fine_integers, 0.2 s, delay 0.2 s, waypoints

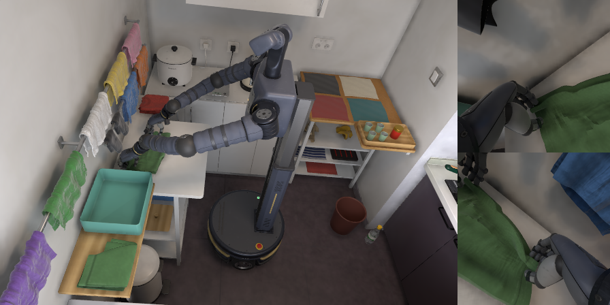R 612 -116 38, -1 0 -100, 100 2 -1, 29, tips 15 25 124, 21 69 125, 4 68 125, -13 68 122, -28 71 109. L 695 131 36, 0 0 -100, -100 -2 0, 29, tips 15 -25 124, 21 -69 125, 4 -69 125, -13 -68 122, -28 -71 109. Base. Camera 255 1236 1370, -4 -69 -73, -99 -5 9
61177,-11587,3753,-21912,-22397,57,2851,1515,2499,12423,2077,6871,12514,424,6830,12525,-1301,6845,12199,-2767,7055,10919,69520,13126,3639,-22480,21934,34,2864,1499,-2491,12443,2073,-6859,12521,409,-6850,12495,-1284,-6843,12198,-2752,-7116,10878,0,0,0

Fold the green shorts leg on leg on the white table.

61481,-11583,3693,-21914,-22399,54,2878,1518,2489,12422,2073,6964,12528,424,6859,12532,-1335,6834,12242,-2772,7059,10916,69823,13099,3652,-22479,21928,32,2870,1504,-2456,12430,2072,-6839,12517,417,-6874,12493,-1268,-6781,12195,-2745,-7126,10875,-2,0,2
